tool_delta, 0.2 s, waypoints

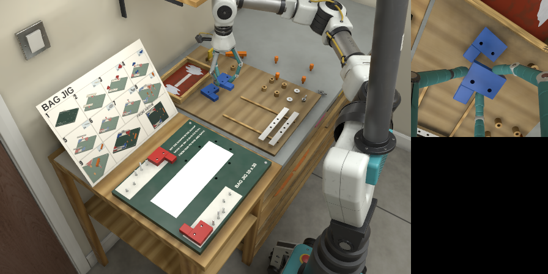R 53 910 1130, 0 100 0, 58 0 81, 44, tips 0 -27 198, 26 15 199, -25 14 199. Base. Camera 1004, -1 73 68, 100 1 0

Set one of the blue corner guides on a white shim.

R500423499500500502486t500509498i484493496m515494496 B500500500
